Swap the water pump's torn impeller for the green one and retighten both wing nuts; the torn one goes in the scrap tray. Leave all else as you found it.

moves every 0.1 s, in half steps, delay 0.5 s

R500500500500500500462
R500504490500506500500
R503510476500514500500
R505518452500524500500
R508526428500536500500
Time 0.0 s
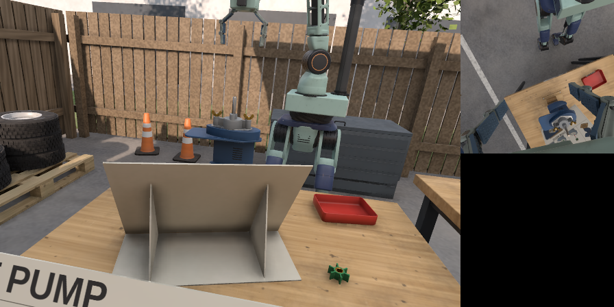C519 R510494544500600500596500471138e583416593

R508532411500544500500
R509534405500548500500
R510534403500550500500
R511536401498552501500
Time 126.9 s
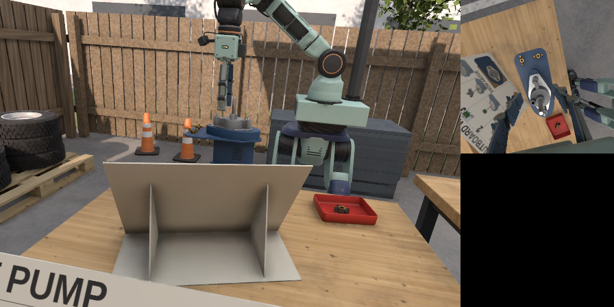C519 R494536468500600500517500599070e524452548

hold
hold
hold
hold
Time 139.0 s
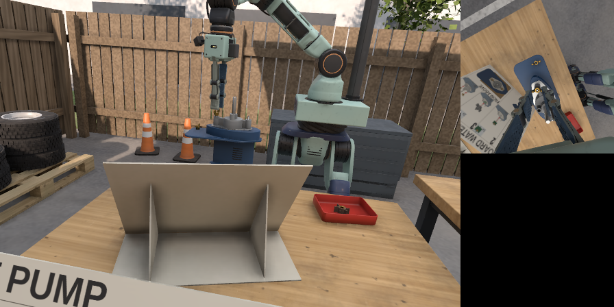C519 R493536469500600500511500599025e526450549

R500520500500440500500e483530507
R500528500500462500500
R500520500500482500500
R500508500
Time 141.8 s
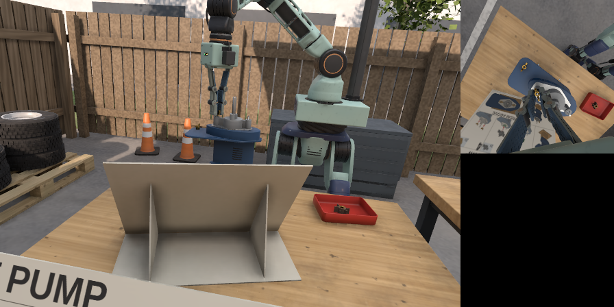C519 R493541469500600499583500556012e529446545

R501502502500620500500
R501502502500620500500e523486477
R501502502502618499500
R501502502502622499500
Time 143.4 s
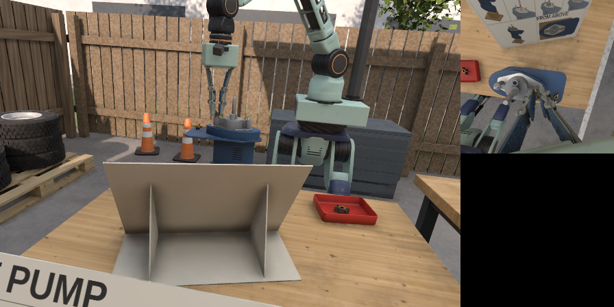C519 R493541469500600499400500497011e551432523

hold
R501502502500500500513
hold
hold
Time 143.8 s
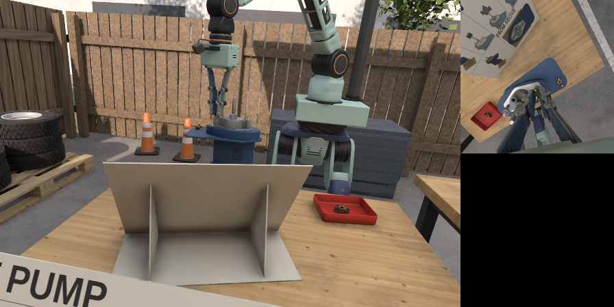C519 R493541469500600499413500549011e553432520

hold
R499492498502490499500
R500478500500476500500
R500474500500454500500e498494518
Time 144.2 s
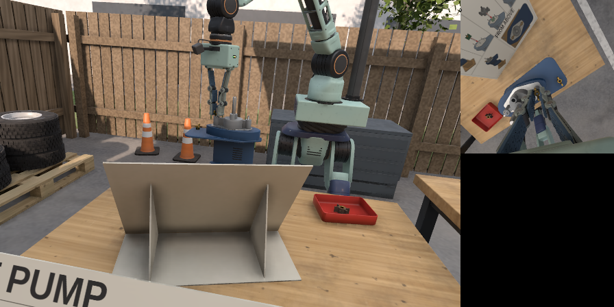C519 R493541469500600499413500549023e553432520

R500480500500428500500e492498520
R497490500500408500500e487500519
R499498498500392500500e484502519
R500500500500382500500
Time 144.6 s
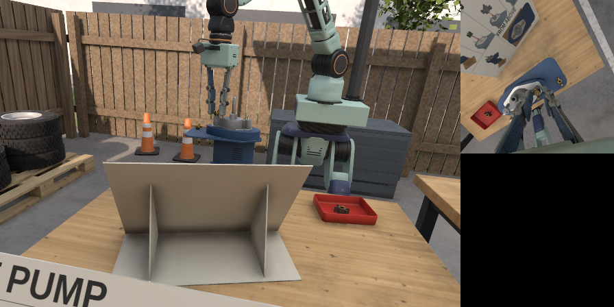C519 R493540469500600500410500544025e553432520

R501500502500380500500
R501500502500382500500e482506523
R500500500500380500500
R500500500500380500500
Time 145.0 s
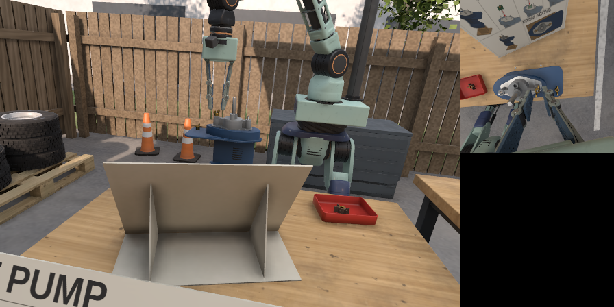C519 R493537469500600500403500478025e551431525

R499500498500380500500e477512523
R500500500500378500500
R498500501500380500500
R502500499500382500500e475514523
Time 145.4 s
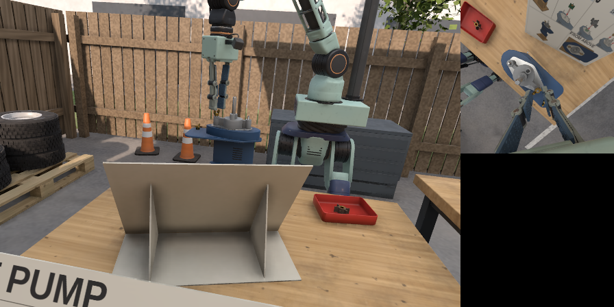C519 R493537469499600500447500416025e548432528

R502500499500382500500
R498500501500378500500
R500500500500382500500e472520522
R499500498500382500500
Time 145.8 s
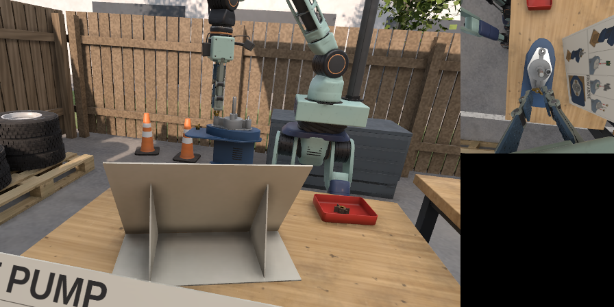C519 R493537469499600500534500406025e544434533

R500502500500380500500
R500500500500380500500e472526522
R500500500501380502500
R500500500500382500500e472530522
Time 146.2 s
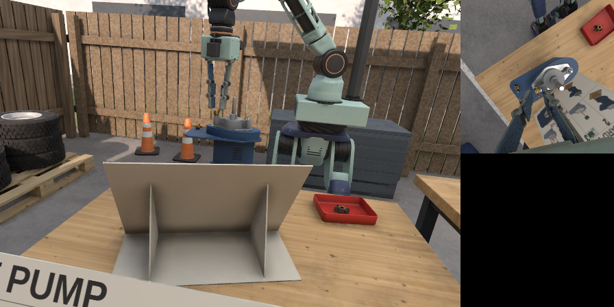C519 R493536469500600500594500467025e539437538

R502500499500380500500
R500500500500382500500
R500502500500380500500e471536518
R500502500500380500500
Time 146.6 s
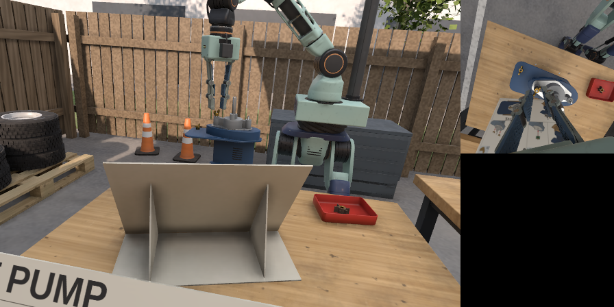C519 R493536469500600500578501562025e532443545

R498500501500380500500
R500502500501388502500e478534513
R500506500500404500500
R500516500500428500500
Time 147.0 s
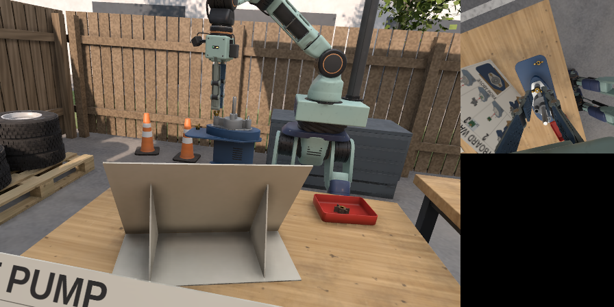C519 R493536469500600500511500599025e528448548

R500526500500452500500
R502524499500474500500
R500514500500490500500
hold
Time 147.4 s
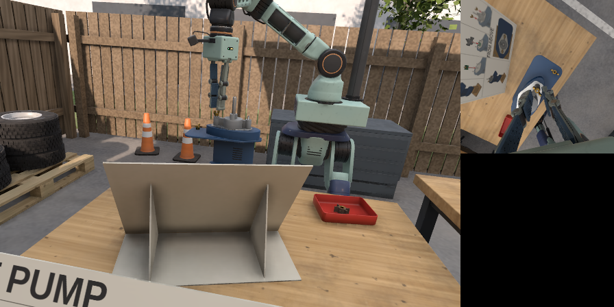C519 R493537469500600500433500574025e522456551

hold
hold
R499500498500500500475
hold
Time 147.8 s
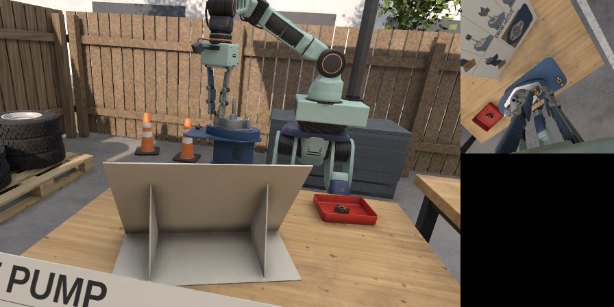C519 R493541469500600500413500549025e519461552

R500500500
hold
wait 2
R500500500500526500500
R500500500500574500500e511482495
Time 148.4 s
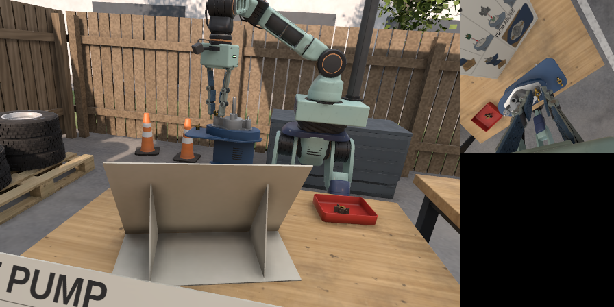C519 R493542469500600500413500549019e519461552

R501500502500608500500
R501500502500620500500
R503500500500620500500e521468488
R503500500500620500500
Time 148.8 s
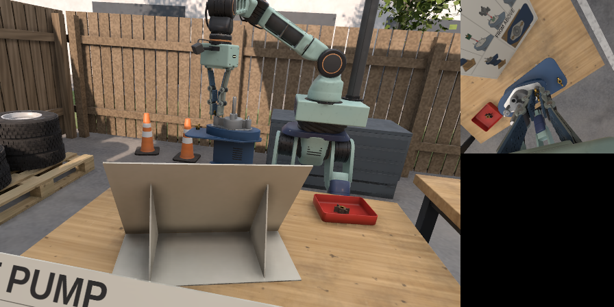C519 R493542469500600500413500549012e519461552

R503500500500618500500
R503500500500620500500e525468480
R502500499500618500500
R502500499500618500500
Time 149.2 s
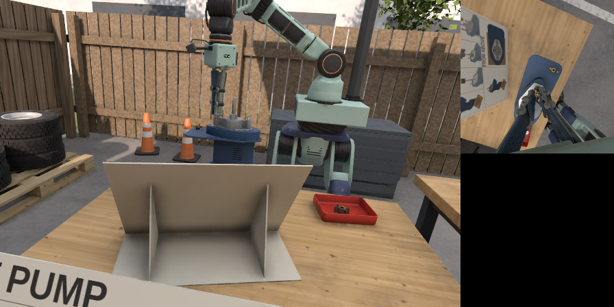C519 R493542469500600500476500597011e524453549

R502500499500618500500e524474478
R502500499500620500500
R500500500499620498500
R500502500499620498500e525480477
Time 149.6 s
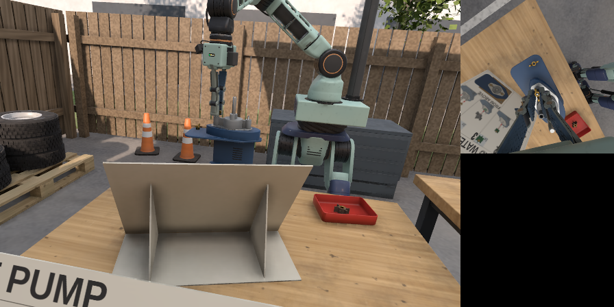C519 R493542469499600500552501586011e528448547

R500502500500620500500
R500502500502618499500e523484477
R500502500502620499500
R500502500500618500500
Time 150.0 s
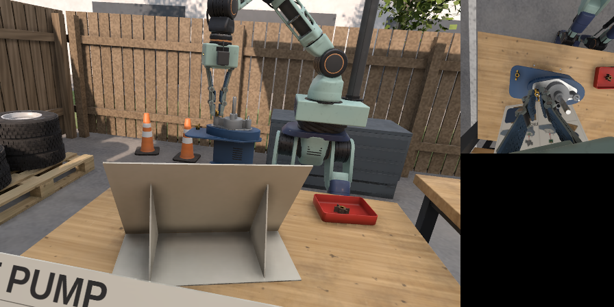C519 R493541469499600500600501503012e535441540

R501502502500618500500e521488478
R501502502500620500500
R501502502500622500500
R501502502502620499500e518492477
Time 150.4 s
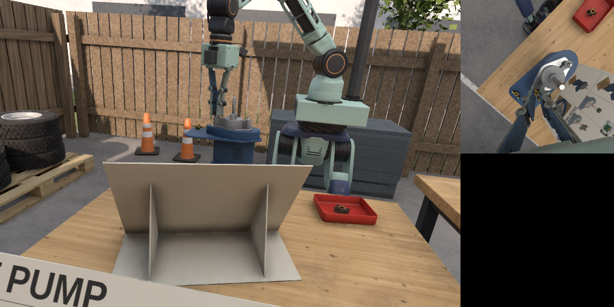C519 R493541469500600500572500431011e539438536

R501502502502618499500
R501502502500620500500
R501502502500620500500e518496477
R501502502502620499500
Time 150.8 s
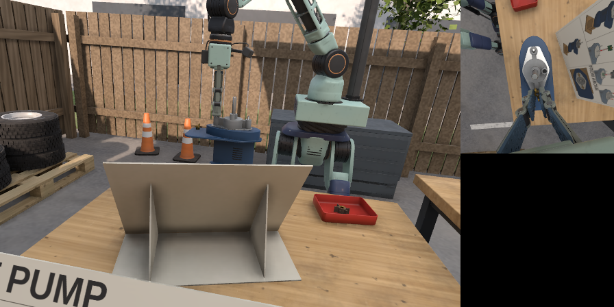C519 R493541469500600499491499400011e544435531

R501502502502620499500
R501502502502620499500e515498480
R501502502502592499500
R501502502502546499500
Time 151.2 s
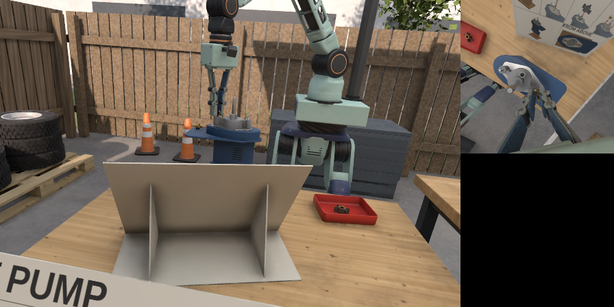C519 R493541469500600499417499444011e548433526

hold
hold
R501502502500500500513
hold
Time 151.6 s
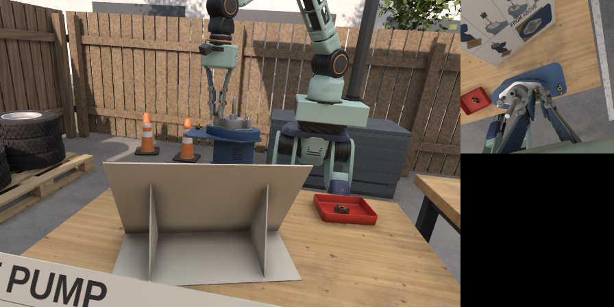C519 R493541469500600499408500538011e553432520

hold
hold
R500498500502496499500
R500486500500484500500
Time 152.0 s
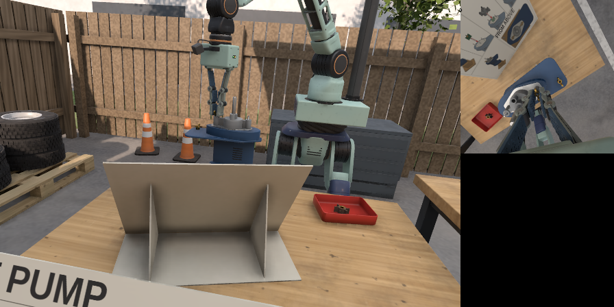C519 R493541469500600499413500549011e553432520

R500474500500466500500
R500474500500440500500
R499484498500418500500
R498494501500398500500e485502520
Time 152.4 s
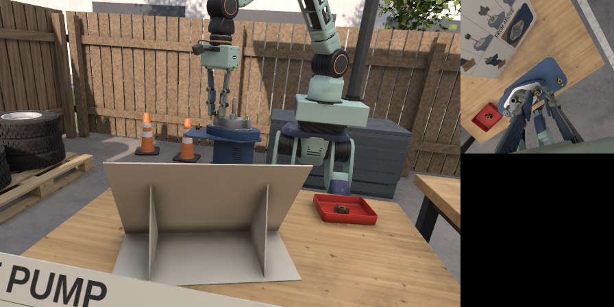C519 R493542469500600499413500549025e553432520

R500498500500388500500
R500500500500382500500
R500500500500380500500e480506524
R500500500500382500500
